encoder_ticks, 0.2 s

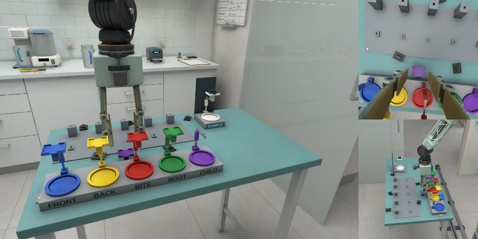R joints 44 25 124 0 31 -41, 461 -411 87, -1 0 -100, -4 -100 0, 64. Torso joints 72. Base. Camera -153 -353 411, 85 -33 -41, -35 -94 2
2544,2334,3457,2046,2406,1581,64,72,0,0,2048

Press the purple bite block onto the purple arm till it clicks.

2545,2334,3458,2049,2404,1578,64,72,0,0,2048
